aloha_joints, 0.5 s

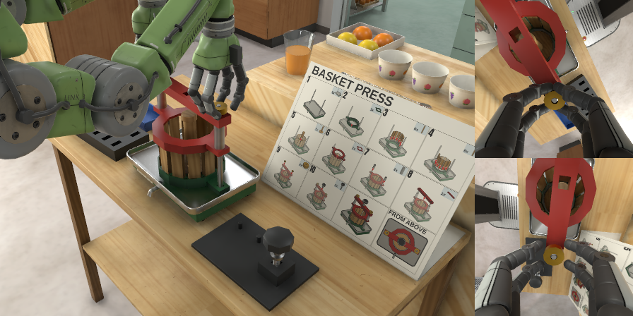R joints -18 0 56 59 115 154 126, 510 -56 254, -1 0 -100, 99 13 -1, 32, tips 18 -24 147, 18 24 147, -18 24 146, -18 -24 146. L joints -5 -14 85 34 49 -133 22, 515 159 252, -1 -1 -100, -85 53 0, 0, tips 20 6 143, 18 -8 144, -18 -11 145, -18 12 145. Torso joints 819. Base. Camera -22 -709 728, 54 61 -58, 75 -66 1
[-0.086, -0.244, 1.483, 0.593, 0.859, -2.317, 0.377, 0.00, 0.020, 0.006, 0.143, 0.018, -0.008, 0.144, -0.018, -0.011, 0.145, -0.018, 0.012, 0.145, -0.319, -0.004, 0.975, 1.034, 2.009, 2.683, 2.193, 0.25, 0.018, -0.024, 0.147, 0.018, 0.024, 0.147, -0.018, 0.024, 0.146, -0.018, -0.024, 0.146, 0.819, 0.000, 0.000, 0.000]

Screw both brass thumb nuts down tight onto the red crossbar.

[-0.085, -0.227, 1.414, 0.679, 0.893, -2.378, -0.118, 0.00, 0.018, -0.001, 0.140, 0.018, 0.009, 0.135, -0.018, 0.007, 0.136, -0.018, -0.009, 0.135, -0.322, -0.080, 1.240, 0.814, 2.067, 2.610, 1.298, 0.25, 0.019, -0.024, 0.147, 0.018, 0.024, 0.147, -0.018, 0.024, 0.146, -0.018, -0.024, 0.146, 0.819, 0.000, 0.000, 0.000]
